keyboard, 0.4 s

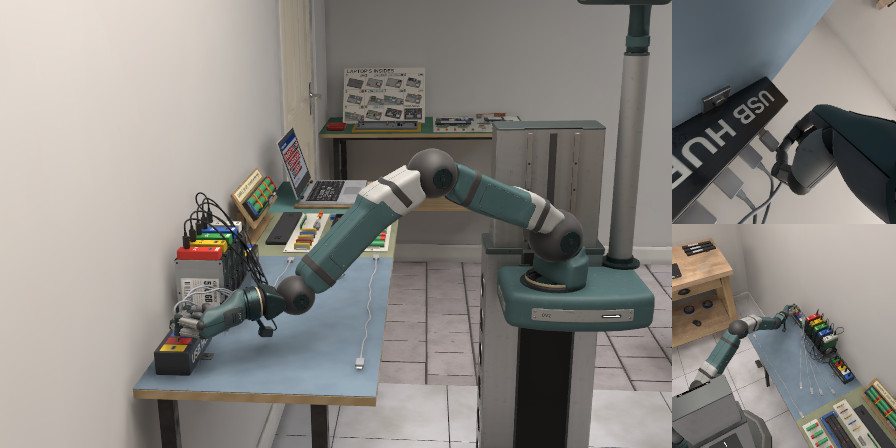R -322 585 1363, -96 -2 28, -28 8 -96, 0, tips 17 37 107, 19 51 108, 6 45 63. Base. Camera 681, -1 29 96, 100 2 0

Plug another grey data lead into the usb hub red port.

> d1 f8 k1 l3 thumb 0 4 -2 index 0 -3 -2
